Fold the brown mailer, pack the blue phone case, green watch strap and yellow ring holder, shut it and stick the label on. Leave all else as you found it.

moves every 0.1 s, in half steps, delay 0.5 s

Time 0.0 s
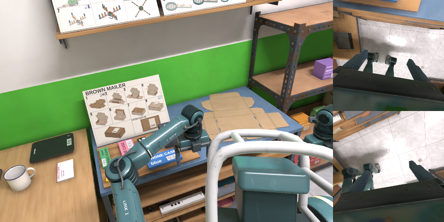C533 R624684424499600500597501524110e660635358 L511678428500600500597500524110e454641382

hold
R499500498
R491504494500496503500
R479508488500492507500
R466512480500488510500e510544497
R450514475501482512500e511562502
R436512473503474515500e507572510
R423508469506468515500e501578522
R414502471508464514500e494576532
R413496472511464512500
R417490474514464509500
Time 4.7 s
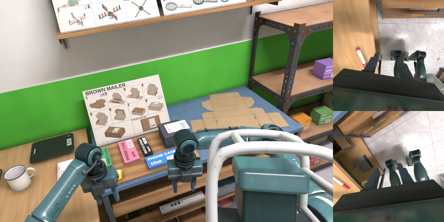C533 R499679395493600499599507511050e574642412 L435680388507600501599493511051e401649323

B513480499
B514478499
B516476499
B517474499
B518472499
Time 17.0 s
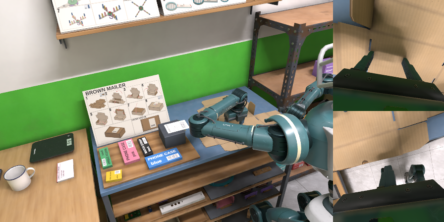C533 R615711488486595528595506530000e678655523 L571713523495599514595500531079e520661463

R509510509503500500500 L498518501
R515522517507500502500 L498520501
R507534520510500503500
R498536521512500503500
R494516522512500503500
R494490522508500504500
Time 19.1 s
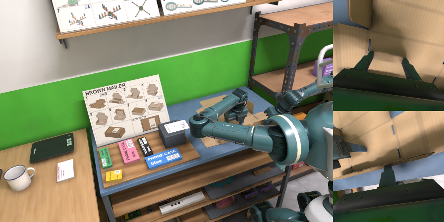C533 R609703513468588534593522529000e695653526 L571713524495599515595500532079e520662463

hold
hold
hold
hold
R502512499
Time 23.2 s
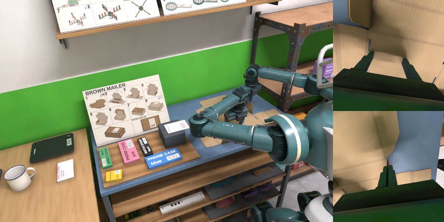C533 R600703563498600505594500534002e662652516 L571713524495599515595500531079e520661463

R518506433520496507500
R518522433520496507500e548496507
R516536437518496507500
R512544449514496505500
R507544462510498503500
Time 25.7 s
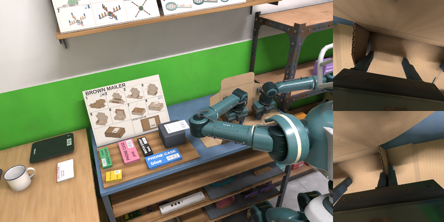C533 R609713539491597522594501534003e688654525 L571713524495599515595500531079e520661463

R499520506 L508442501500498500460
R496522518 L507438492503498500460
R489522533 L504438485503498500460
R488522541 L501448482503500500460
R489522543 L498458487503500500462
R487522544 L471472501503500500500
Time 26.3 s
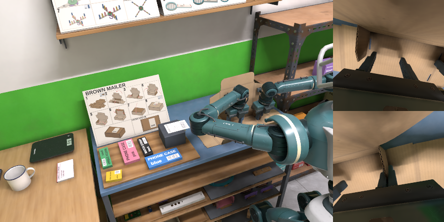C533 R609713540491597522594501534002e688654525 L572707524494599514594501533061e521660464

R489522545 L442486515503500500500
R489522545 L431492521503500500500
R491520541 L435492520504500502500
R495520531 L459496512
R497520517
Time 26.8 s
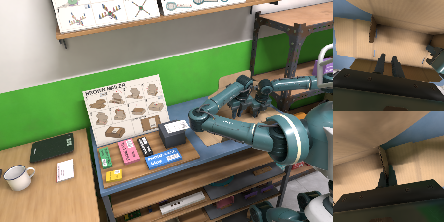C533 R606713546492598520594501534002e685655524 L573692520494598517594500534016e520654463

hold
L500502503
R501520509
R501520512 L499502508 B498500501
R503520518 L502502516 B496500503
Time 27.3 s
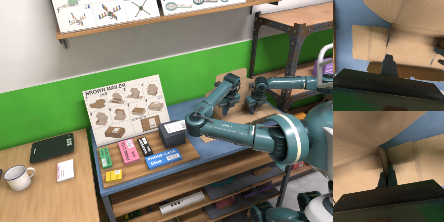C533 R603713554492598520594501534002e680656523 L558690523493598520594500534000e516653455

R505520524502502499500 L503502520500502500500 B493499504
R505520531502504499500 L503502528 B490499505
R508520534 L502502533500504500500 B488499507
R510520537502504499500 L503502538 B487499508
R508520539502504499500e489502498 L504502539500504500500 B486499508
R508520539502504499500 L504502539 B486499508
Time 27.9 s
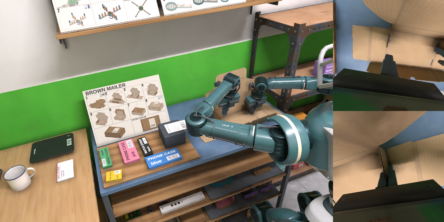C533 R603713554492598520594501534002e680656523 L558690524493598520594500534000e516653455

R508520539502504499500 L501502539500502500500e513496525 B486499508
R507520537502504499500 L503502538500504500500 B487498508
R506520532502504499500 L504504532 B489499507
R506520525 L502506526 B491499506
R504520519502502499500 L500504520 B493499504
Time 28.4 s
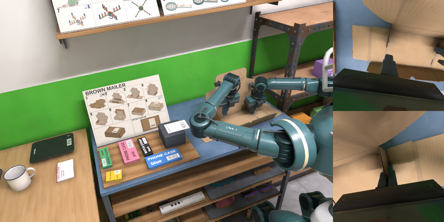C533 R603713554492598520594501534002e678656517 L558690524493598520594500533000e521653452

R502520513 L501502512500502500500
hold
hold
hold
hold
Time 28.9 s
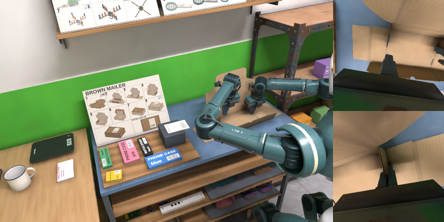C533 R603713555492598520594501534002e675655511 L558690523492598520594500534000e525653449

R500508503500500500500 L501504477497498500500
R500512503 L503504446496496498500
L505504415496494498500
L507506394493492498500
L506514386490492497500
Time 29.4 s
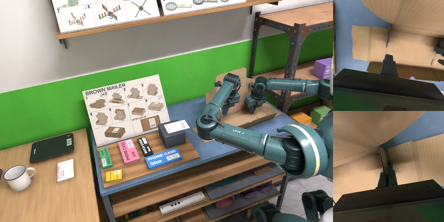C533 R603713555491598520594501534002e674655510 L558690524493598520594500533000e526653449

L504528398492492496500
L499562448492494496500
L494592502492498496500
L493588520493500498500
L495562516496500498500
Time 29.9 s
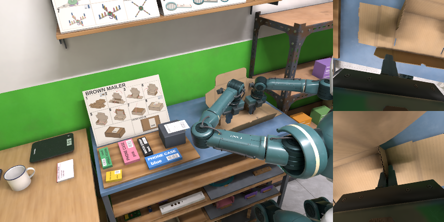C533 R603713555491598520594501535002e675655510 L560691503493599516592500538000e520654438

L497534510
hold
hold
hold
R498516501 L483500520
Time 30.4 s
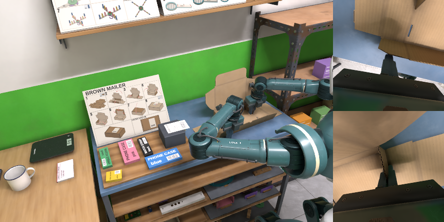C533 R603713555491598520594501535002e675655510 L559709496495599510591500541000e518659429

R498518501 L467498539
L469492552497500500500
L480484561494500499500e517488547
L501478566493500498500
L523480565492500496500
L543488553489500495500
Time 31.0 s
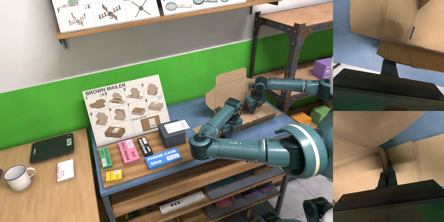C533 R603713555491598520594501534002e674655510 L557711498496599509591500541000e518661430

L558496539486500495500
L566506519488500494500
L566516499488500494500
L551518485490500497500
L536516481494500499500
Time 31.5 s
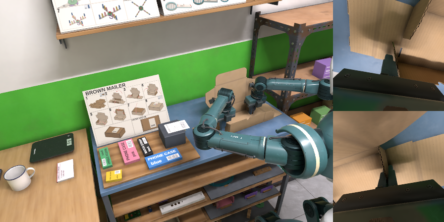C533 R603713555491598520594501534002e674655510 L555707514498600504591500541000e524659444

L519510489
L506502498502500499500
L491478509510500503500
L480448517521500509500
L463422517535500514500
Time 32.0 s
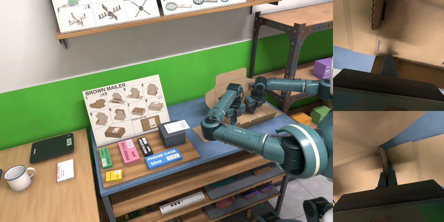C533 R603713555491598520594501534002e674655510 L571708517503600493591501541000e532660456

L449418508543500515500
R501518502498500504500 L423442477548498515500
R501516502496500508500 L404476444551498515500
R500516500494500512500 L403508425551498515500
R500514500492500516500 L418532421549500516500
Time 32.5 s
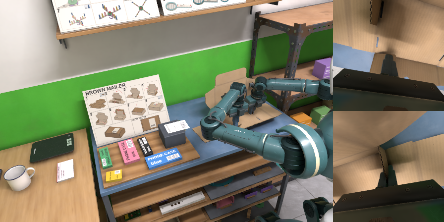C533 R603713555491598520594501534002e674655510 L571702518498600504591500541000e529656452

R500512500489500523500 L437554424545498517500
R500512500488500524500 L456568433540498518500
R500516500491500521500 L477570462531500515500
R500520500491500519500 L492562489521500509500
L497538502511500505500
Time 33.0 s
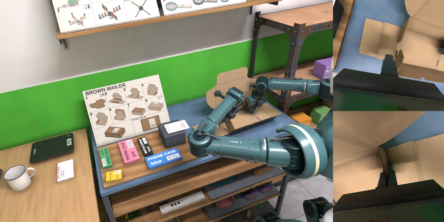C533 R603713555487597519594506534002e678656511 L548693506483586549591495542000e514656412

L498514504
R500526500494500509500
hold
hold
hold
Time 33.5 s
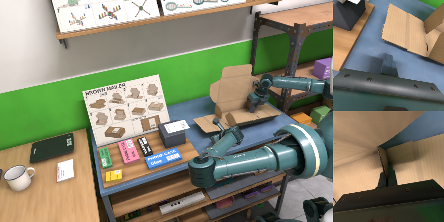C533 R603711555476596514592519534002e683657512 L540710494472565571591495541000e515656394

L500502503
L499502506
hold
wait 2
L490502524
L480502547
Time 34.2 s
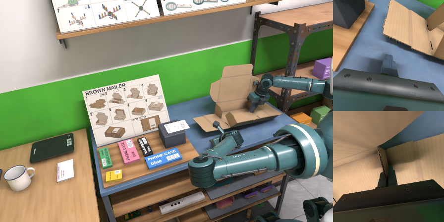C533 R603711555475596514592519534002e683657512 L540710494472564571591495541000e515656394

L475502558
L478500558500500500510
L492486543500500500508
L507468527500500500519
R500526500496500505500 L516458518
R497530500499500498500 L521458515500500497520
